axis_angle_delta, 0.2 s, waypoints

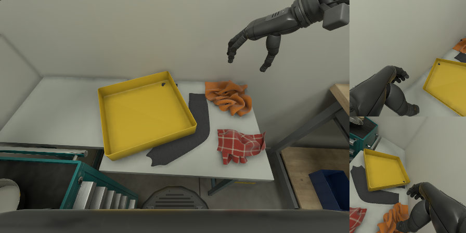R 437 -208 265, 3 -1 -100, 48 88 1, 76, tips 15 1 124, 21 92 125, 4 93 125, -12 93 122, -28 96 106. L 405 273 450, -1 5 -100, -99 16 2, 76, tips 15 -1 124, 21 -92 125, 4 -93 125, -12 -93 122, -28 -96 106. Base. Head 0 55. Camera 71 -1 531, 56 0 -83, 0 -100 0

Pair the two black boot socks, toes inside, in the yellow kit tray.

right position: 1.3 4.1 -2.4; rotation: -0.02 -0.22 0.97 10.9; gripper: 5.5; thumb: 0.0 1.3 0.0; index: 0.0 -1.1 0.0; middle: 0.0 -1.2 0.0; ring: 0.0 -1.2 0.0; little: 0.1 -0.9 0.3
left position: -0.3 0.2 -5.1; rotation: 0.27 0.14 -0.95 11.1; gripper: 5.5; thumb: 0.0 -1.3 0.0; index: 0.0 1.2 0.0; middle: 0.0 1.2 0.0; ring: 0.0 1.2 0.0; little: 0.1 1.0 0.3
base: 0.0 0.0 0.0
head: 0.0 -0.1
